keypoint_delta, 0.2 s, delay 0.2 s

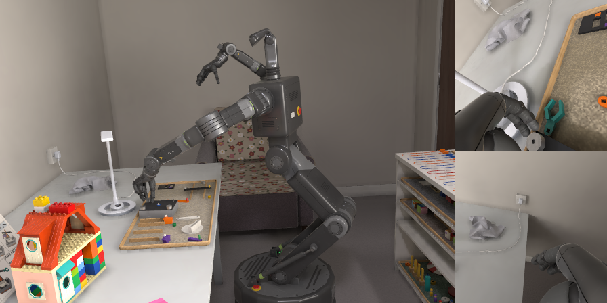R -122 218 2477, -12 91 -40, -96 0 29, 96, tips 15 -12 123, 21 106 124, 4 106 125, -13 107 122, -28 104 102. L -386 640 1809, 1 100 0, 72 -1 -70, 34, tips 15 -23 124, 23 -72 126, 6 -72 125, -10 -41 59, -22 -41 54. Base. Camera 696, -2 24 97, 100 7 0

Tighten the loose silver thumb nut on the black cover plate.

R500500500499500500499500500 L500500501516499518484500485t500501500i500501500m501500500r500500504l500501504 B500500500
